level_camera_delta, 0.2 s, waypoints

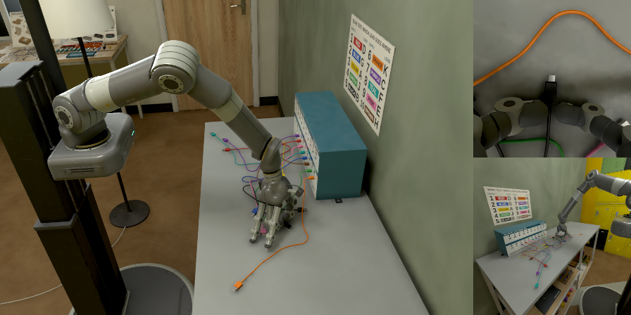R 110 885 916, 18 97 -18, -66 -2 -75, 6, tips 0 -16 157, 30 121 160, 0 13 159, -30 123 159. Base. Camera 893, -3 55 83, 100 5 0

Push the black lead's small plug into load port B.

R501504500500500500501t500500501i500505495m500501501r500502499 B500500500
